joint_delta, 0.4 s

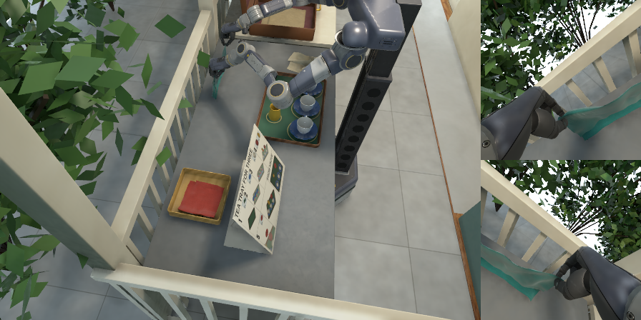R joints 41 66 -88 81 28 -54 54, 649 -183 150, 21 0 -98, 98 -1 21, 0, tips 15 40 123, 17 54 124, 6 45 63, -10 43 56, -22 42 51. L joints 24 63 -82 76 20 -61 61, 653 76 148, 21 0 -98, -98 1 -21, 0, tips 15 -39 124, 16 -54 125, 7 -45 63, -10 -43 56, -22 -42 51. Torso joints 636. Base. Camera 318 1334 1270, 9 -56 -82, -99 -16 0

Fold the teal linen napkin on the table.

R541451458544418511543500t501506498i501494498m500500501r500500500l501500500 L534453458547434503547500t501491497i501508497m500500500r500500500l500500500 T499 B500500500
